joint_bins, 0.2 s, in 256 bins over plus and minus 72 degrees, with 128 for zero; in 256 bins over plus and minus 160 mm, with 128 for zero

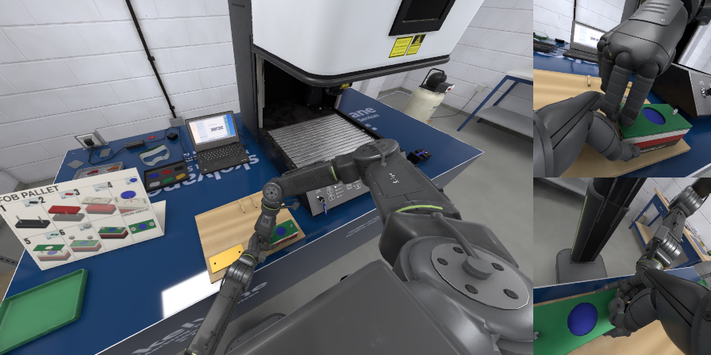R joints 73 46 -112 97 104 -53 -89, 391 -176 84, 10 -12 -99, -62 77 -16, 22, tips 13 22 104, 20 57 105, 5 56 105, -8 34 55, -18 33 50. L joints 3 -1 -49 77 0 -15 70, 390 -181 40, 0 -84 -54, -100 0 0, 53, tips 13 -7 104, 20 -73 105, 5 -73 105, -8 -36 47, -18 -35 43. Torso joints 913. Base. Head -26 47. Camera 127 -35 723, 61 -30 -73, -44 -90 0

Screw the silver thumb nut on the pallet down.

129 135 125 138 110 149 180 9 132 151 115 127 115 123 127 117 122 128 128 126 129 129 126 128 128 128 128 128 128 128 120 128 130 128 128 127 128 128 126 128 128 128 128 128 128 128 128 128 128 128 128 128
